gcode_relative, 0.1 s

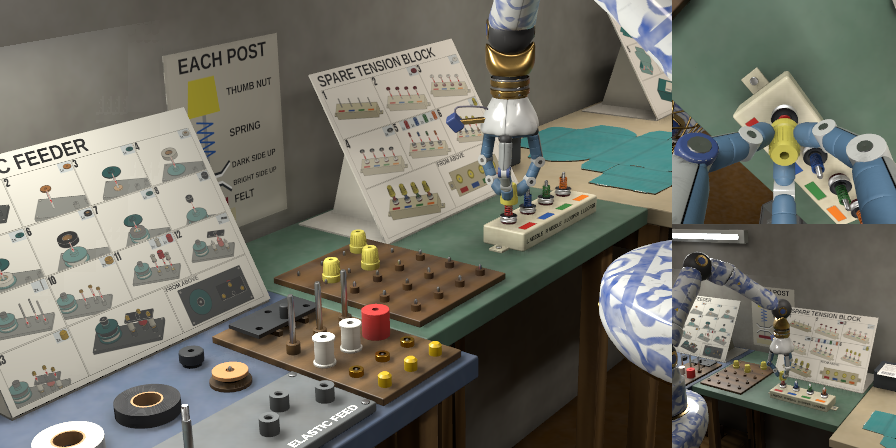R 448 -259 89, -1 1 -100, 16 -99 -1, 18, tips 0 -17 146, 14 9 146, -15 9 146. Base. Camera -34 1266 582, 44 -84 -32, -89 -45 -4

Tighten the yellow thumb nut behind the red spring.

G91 G1 X0.0 Y0.0 Z0.0 A0.0 B0.2 C-12.0 S3.4
